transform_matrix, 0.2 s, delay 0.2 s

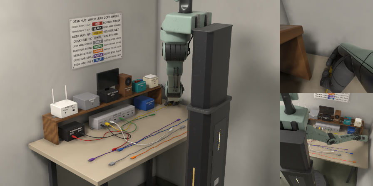R 527 -668 781, 57 -14 -81, -13 -99 8, 8, tips 22 37 128, 23 76 131, 8 52 89, -13 48 80. Base. Camera -889 1601 1760, 56 -76 -32, -80 -59 0
matrix: 0.808 -0.132 0.574 0.527 -0.061 -0.988 -0.140 -0.668 0.586 0.078 -0.807 0.781; gripper: 0.008; thumb: 0.022 0.037 0.128; index: 0.023 0.076 0.131; middle: 0.008 0.052 0.089; ring: -0.013 0.048 0.080
base: 0.000 0.000 0.000

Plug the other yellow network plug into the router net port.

matrix: 0.809 -0.133 0.573 0.504 -0.067 -0.988 -0.136 -0.665 0.584 0.072 -0.809 0.794; middle: 0.008 0.052 0.090; ring: -0.014 0.048 0.079
